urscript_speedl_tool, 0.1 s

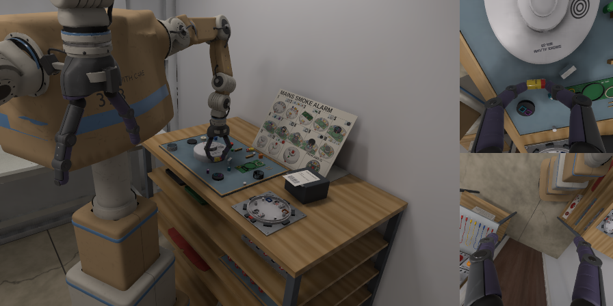R -181 243 463, 0 100 0, 44 0 90, 126, tips 0 -74 146, 0 74 147. L -21 652 1253, 0 100 0, 92 0 40, 28, tips 0 22 146, 0 -22 146. Base. Camera 707, 2 45 89, 100 -5 0

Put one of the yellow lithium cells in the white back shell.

speedl(in_tool([0.000, 0.000, 0.000, 0.00, 0.00, 0.00]), a=5) # right
rq_move(0) # right
set_thumb([0.000, 0.000, 0.000]) # right
set_index([0.000, 0.000, 0.000]) # right
speedl(in_tool([-0.107, 0.030, -0.086, -0.01, 0.01, -0.67]), a=5) # left
rq_move(230) # left
set_thumb([0.000, 0.000, 0.000]) # left
set_index([0.000, 0.000, 0.000]) # left
set_base([0.000, 0.000, 0.00])
